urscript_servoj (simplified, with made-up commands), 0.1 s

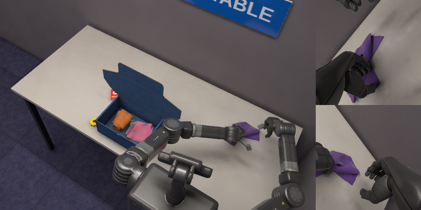R joints 79 28 -68 58 70 -58 2, 686 -184 932, 2 1 -100, 90 42 2, 34, tips 15 22 124, 21 71 125, 4 71 125, -12 72 121, -28 74 109. L joints 74 -1 -88 55 39 -60 57, 622 -65 816, 4 6 -100, -98 19 -2, 32, tips 15 -24 124, 21 -70 125, 4 -70 125, -13 -71 122, -27 -72 109. Torso joints 284. Base. Camera -364 -123 2297, 51 29 -81, 54 -84 4
right: servoj([1.3752, 0.4890, -1.1793, 1.0147, 1.2225, -1.0183, 0.0295])
right: rq_move(165)
right: set_thumb([0.015, 0.022, 0.124])
right: set_index([0.021, 0.071, 0.125])
right: set_middle([0.004, 0.071, 0.125])
right: set_ring([-0.012, 0.072, 0.121])
right: set_little([-0.028, 0.074, 0.109])
left: servoj([1.2965, -0.0170, -1.5337, 0.9592, 0.6845, -1.0405, 0.9891])
left: rq_move(171)
left: set_thumb([0.015, -0.024, 0.124])
left: set_index([0.021, -0.070, 0.125])
left: set_middle([0.004, -0.070, 0.125])
left: set_ring([-0.013, -0.071, 0.122])
left: set_little([-0.027, -0.072, 0.109])
set_torso([0.284])
set_base([0.000, 0.000, 0.0000])

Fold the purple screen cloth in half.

right: servoj([1.3758, 0.4885, -1.1790, 1.0136, 1.2229, -1.0186, 0.0289])
right: set_index([0.021, 0.072, 0.125])
right: set_ring([-0.012, 0.072, 0.122])
right: set_little([-0.028, 0.075, 0.109])
left: servoj([1.2917, -0.0159, -1.5372, 0.9604, 0.6783, -1.0376, 0.9949])
left: rq_move(226)
left: set_thumb([0.016, -0.043, 0.119])
left: set_index([0.021, -0.060, 0.123])
left: set_middle([0.004, -0.065, 0.123])
left: set_ring([-0.013, -0.065, 0.122])
left: set_little([-0.027, -0.066, 0.109])
set_base([0.000, 0.000, 0.0003])
